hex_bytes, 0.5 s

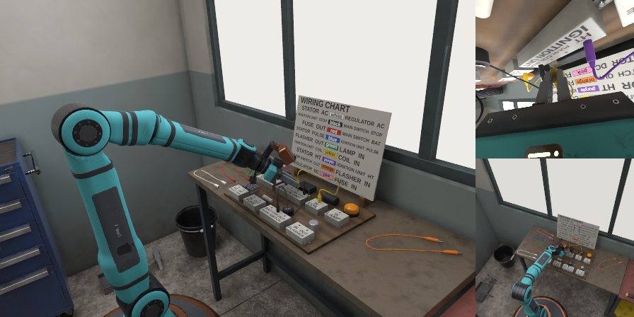R 155 584 1108, 82 57 -6, 8 0 100, 9. Base. Camera 658, -4 39 92, 100 10 0

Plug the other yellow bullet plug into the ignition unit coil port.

8B67F5871800800800FFF800800800
